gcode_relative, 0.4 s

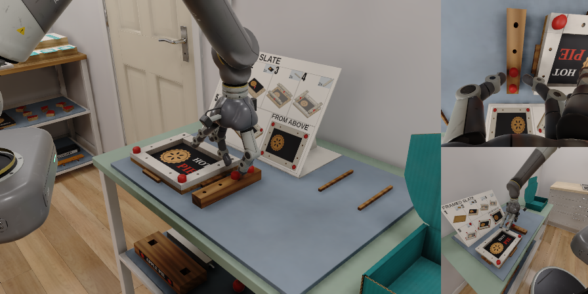R 556 204 86, -2 3 -100, -41 91 4, 32, tips 0 -29 176, 30 124 157, 0 26 178, -30 124 157. Base. Camera 298 -665 563, 22 87 -43, 96 -27 -4

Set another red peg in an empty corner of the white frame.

G91 G1 X0.6 Y-0.8 Z-1.8 A0.0 B0.0 C0.0 S32.5
